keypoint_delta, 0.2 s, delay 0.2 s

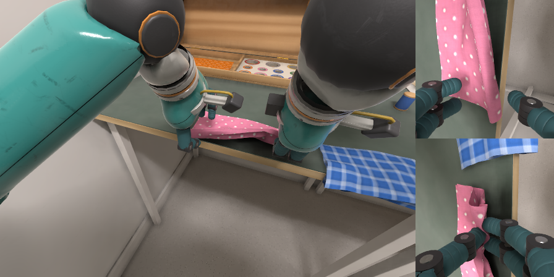R 140 212 235, 21 83 52, -29 56 -78, 0, tips 0 -7 147, 12 6 148, -12 6 149. L -14 225 285, 17 86 47, -31 51 -80, 47, tips 0 33 146, 12 -32 147, -12 -32 146. Base. Head 10 42. Camera 262, 0 67 74, 100 0 0

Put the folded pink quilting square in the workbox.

R500500500t500513494i500491496m500489495 L507514511496500494494510489t500500500i500499500m500500501
